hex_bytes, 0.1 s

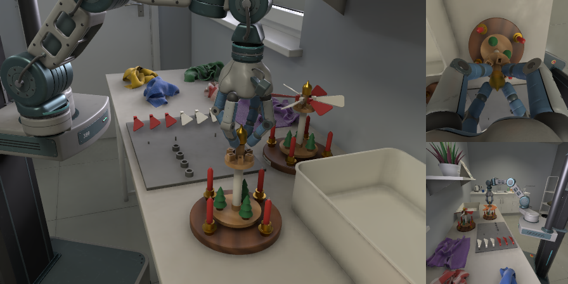R 67 334 690, -1 100 0, -84 -1 54, 31, tips 0 -25 157, 25 0 157, 0 25 157, -25 0 158. Base. Camera 563, 1 45 89, 100 -3 0

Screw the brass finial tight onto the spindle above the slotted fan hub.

800800800800800800CF3800800800800800800800800800800800800800800800
